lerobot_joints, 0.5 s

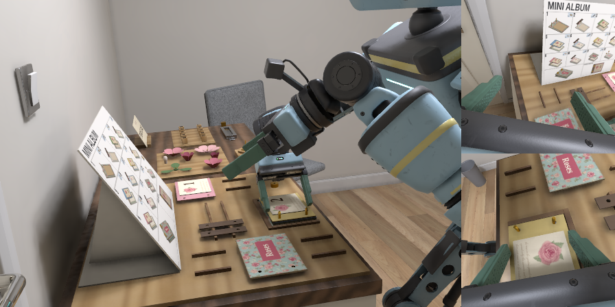R joints 77 31 -61 110 -99 67 -32, 435 6 39, -7 69 -72, 99 10 0, 92. L joints 70 57 -15 123 -119 79 22, 556 310 257, 77 -27 -58, -34 -94 -1, 110. Torso joints 395. Base. Camera 604 1015 482, -4 -96 -29, -100 6 -7
{"right_j1.pos": 77.2, "right_j2.pos": 31.1, "right_j3.pos": -60.8, "right_j4.pos": 110.0, "right_j5.pos": -98.5, "right_j6.pos": 66.8, "right_j7.pos": -31.7, "right_grip.pos": 84, "left_j1.pos": 70.2, "left_j2.pos": 57.0, "left_j3.pos": -15.3, "left_j4.pos": 123.4, "left_j5.pos": -118.6, "left_j6.pos": 78.8, "left_j7.pos": 22.0, "left_grip.pos": 100, "t1.pos": 394.5, "forward.pos": 0.0, "left.pos": 0.0, "turn_left.pos": 0.0}

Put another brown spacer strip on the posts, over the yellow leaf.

{"right_j1.pos": 81.7, "right_j2.pos": 27.8, "right_j3.pos": -59.3, "right_j4.pos": 103.8, "right_j5.pos": -95.1, "right_j6.pos": 69.6, "right_j7.pos": -33.6, "right_grip.pos": 100, "left_j1.pos": 70.2, "left_j2.pos": 57.0, "left_j3.pos": -15.3, "left_j4.pos": 123.3, "left_j5.pos": -118.6, "left_j6.pos": 78.8, "left_j7.pos": 22.0, "left_grip.pos": 100, "t1.pos": 394.5, "forward.pos": -0.1, "left.pos": -0.1, "turn_left.pos": 0.0}
